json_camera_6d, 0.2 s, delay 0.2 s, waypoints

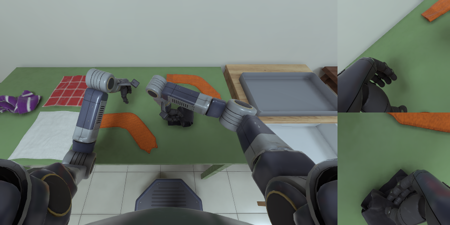R 56 22 671, 80 23 55, -58 51 63, 7, tips 16 36 124, 22 57 126, 3 58 125, -13 58 122, -29 61 110. L -209 -83 665, 0 56 83, 0 83 -56, 53, tips 15 -13 125, 21 -81 126, 4 -81 125, -13 -81 122, -27 -83 109. Base. Head 0 56. Camera 1410, 0 -56 -83
{"right": {"position": [0.056, 0.022, 0.671], "rotation": [0.137, 0.825, -0.548, -0.584, 0.515, 0.628], "gripper": 0.007, "thumb": [0.016, 0.036, 0.124], "index": [0.022, 0.057, 0.126], "middle": [0.003, 0.058, 0.125], "ring": [-0.013, 0.058, 0.122], "little": [-0.029, 0.061, 0.110]}, "left": {"position": [-0.209, -0.083, 0.665], "rotation": [1.000, 0.000, 0.000, 0.000, 0.828, -0.561], "gripper": 0.053, "thumb": [0.015, -0.013, 0.125], "index": [0.021, -0.081, 0.126], "middle": [0.004, -0.081, 0.125], "ring": [-0.013, -0.081, 0.122], "little": [-0.027, -0.083, 0.109]}, "base": [0.000, 0.000, 0.000], "head": [-0.001, 0.978]}

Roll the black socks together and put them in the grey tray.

{"right": {"position": [0.048, 0.020, 0.663], "rotation": [0.138, 0.822, -0.553, -0.658, 0.493, 0.569], "gripper": 0.029, "thumb": [0.015, 0.025, 0.124], "index": [0.021, 0.069, 0.126], "middle": [0.004, 0.069, 0.125], "ring": [-0.013, 0.069, 0.121], "little": [-0.028, 0.070, 0.109]}, "left": {"position": [-0.209, -0.083, 0.665], "rotation": [1.000, 0.001, 0.001, 0.000, 0.828, -0.561], "gripper": 0.053, "thumb": [0.015, -0.013, 0.125], "index": [0.021, -0.080, 0.125], "middle": [0.004, -0.081, 0.125], "ring": [-0.013, -0.081, 0.122], "little": [-0.027, -0.083, 0.109]}, "base": [0.000, 0.000, 0.000], "head": [-0.001, 0.978]}
